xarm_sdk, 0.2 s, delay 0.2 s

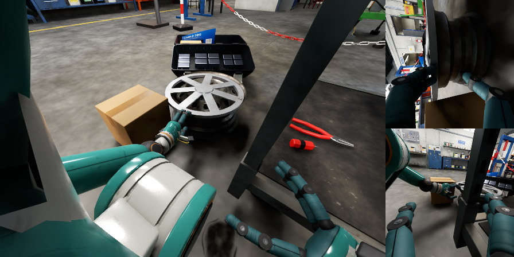R 315 2 285, 28 96 -7, 95 -27 14, 126, tips 0 -75 146, 12 74 147, -12 74 147. L 478 324 167, 92 23 -31, -31 -7 -95, 49, tips 0 34 146, 12 -33 147, -12 -33 147. Head 37 46. Camera 161 49 562, 55 42 -72, 60 -80 0
right.set_servo_cartesian([315.1, 1.6, 284.9, 116.3, -80.9, 137.5])
right.set_gripper_position(850)
right.move_thumb(0.0, -74.9, 145.6)
right.move_index(11.5, 73.6, 146.7)
right.move_middle(-11.5, 73.6, 146.7)
left.set_servo_cartesian([477.5, 323.5, 167.0, -108.3, 0.6, -76.2])
left.set_gripper_position(333)
left.move_thumb(0.0, 33.8, 145.5)
left.move_index(11.5, -32.6, 146.7)
left.move_middle(-11.5, -32.9, 146.7)
head.move(37.1, 46.0)

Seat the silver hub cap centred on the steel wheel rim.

left.set_servo_cartesian([510.2, 330.9, 166.7, -108.3, 0.5, -76.1])
left.set_gripper_position(338)
left.move_thumb(0.0, 34.0, 145.6)
left.move_index(11.5, -32.9, 146.8)
left.move_middle(-11.5, -33.1, 146.7)
